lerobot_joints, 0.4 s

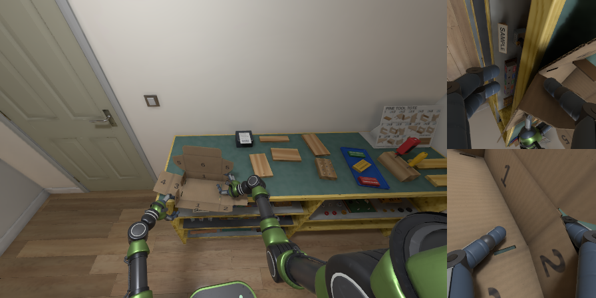R joints 3 11 74 54 -81 -9, 644 -76 29, 74 56 -37, 67 -57 48, 53, tips 0 -28 145, 12 36 147, -12 47 145. L joints 13 -13 101 70 -37 127, 532 184 25, 47 -46 -75, 84 -4 55, 55, tips 0 37 145, 12 -35 146, -12 -35 146. Torso joints 682. Base. Camera 108 -12 840, 70 -10 -71, -15 -99 0
{"right_j1.pos": 2.6, "right_j2.pos": 11.1, "right_j3.pos": 73.6, "right_j4.pos": 54.0, "right_j5.pos": -80.9, "right_j6.pos": -8.8, "right_grip.pos": 42, "right_thumb_x.pos": 0.0, "right_thumb_y.pos": -28.3, "right_thumb_z.pos": 144.6, "right_index_x.pos": 11.5, "right_index_y.pos": 36.3, "right_index_z.pos": 146.7, "right_middle_x.pos": -11.5, "right_middle_y.pos": 47.5, "right_middle_z.pos": 145.1, "left_j1.pos": 13.2, "left_j2.pos": -12.6, "left_j3.pos": 101.2, "left_j4.pos": 70.2, "left_j5.pos": -37.5, "left_j6.pos": 127.1, "left_grip.pos": 44, "left_thumb_x.pos": 0.0, "left_thumb_y.pos": 37.4, "left_thumb_z.pos": 145.1, "left_index_x.pos": 11.5, "left_index_y.pos": -35.2, "left_index_z.pos": 146.4, "left_middle_x.pos": -11.5, "left_middle_y.pos": -34.6, "left_middle_z.pos": 146.5, "t1.pos": 681.6, "forward.pos": 0.0, "left.pos": 0.0, "turn_left.pos": 0.0}

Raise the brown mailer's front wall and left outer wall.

{"right_j1.pos": 2.7, "right_j2.pos": 11.6, "right_j3.pos": 70.0, "right_j4.pos": 55.3, "right_j5.pos": -80.3, "right_j6.pos": -10.8, "right_grip.pos": 44, "right_thumb_x.pos": 0.0, "right_thumb_y.pos": -36.3, "right_thumb_z.pos": 145.6, "right_index_x.pos": 11.5, "right_index_y.pos": 33.2, "right_index_z.pos": 146.7, "right_middle_x.pos": -11.5, "right_middle_y.pos": 39.0, "right_middle_z.pos": 147.0, "left_j1.pos": 12.9, "left_j2.pos": -11.4, "left_j3.pos": 104.6, "left_j4.pos": 60.1, "left_j5.pos": -39.3, "left_j6.pos": 149.7, "left_grip.pos": 43, "left_thumb_x.pos": 0.0, "left_thumb_y.pos": 37.0, "left_thumb_z.pos": 145.0, "left_index_x.pos": 11.5, "left_index_y.pos": -35.1, "left_index_z.pos": 146.4, "left_middle_x.pos": -11.5, "left_middle_y.pos": -34.5, "left_middle_z.pos": 146.5, "t1.pos": 680.5, "forward.pos": 0.0, "left.pos": 0.0, "turn_left.pos": 0.0}
